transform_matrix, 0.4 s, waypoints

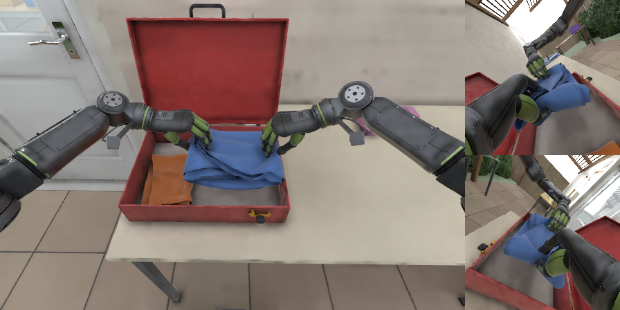R 504 -101 180, 0 34 -94, -2 94 34, 10, tips 15 32 125, 22 56 127, 8 57 127, -12 54 122, -28 49 109. L 519 89 181, -1 -53 -85, 1 85 -53, 19, tips 15 -32 123, 20 -66 126, 4 -66 126, -12 -64 121, -27 -59 110. Base. Head 0 48. Camera 104 3 613, 67 0 -75, 0 -100 0
right matrix: -1.000 -0.020 -0.001 0.504 -0.019 0.940 0.342 -0.101 -0.006 0.342 -0.940 0.180; gripper: 0.010; thumb: 0.015 0.032 0.125; index: 0.022 0.056 0.127; middle: 0.008 0.057 0.127; ring: -0.012 0.054 0.122; little: -0.028 0.049 0.109
left matrix: -1.000 0.012 -0.012 0.519 0.017 0.847 -0.531 0.089 0.003 -0.531 -0.847 0.181; gripper: 0.019; thumb: 0.015 -0.032 0.123; index: 0.020 -0.066 0.126; middle: 0.004 -0.066 0.126; ring: -0.012 -0.064 0.121; little: -0.027 -0.059 0.110
base: 0.000 0.000 0.000
head: 0.002 0.837

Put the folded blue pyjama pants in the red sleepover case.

right matrix: -1.000 -0.019 0.000 0.503 -0.018 0.940 0.341 -0.103 -0.007 0.341 -0.940 0.180; gripper: 0.000; thumb: 0.022 0.078 0.099; index: 0.018 0.026 0.113; middle: 0.005 0.038 0.118; ring: -0.012 0.050 0.120
left matrix: -1.000 0.010 -0.010 0.518 0.014 0.847 -0.531 0.089 0.003 -0.531 -0.847 0.181; gripper: 0.004; thumb: 0.021 -0.072 0.102; index: 0.020 -0.039 0.115; middle: 0.005 -0.049 0.119; ring: -0.012 -0.060 0.120
base: 0.001 0.014 0.000
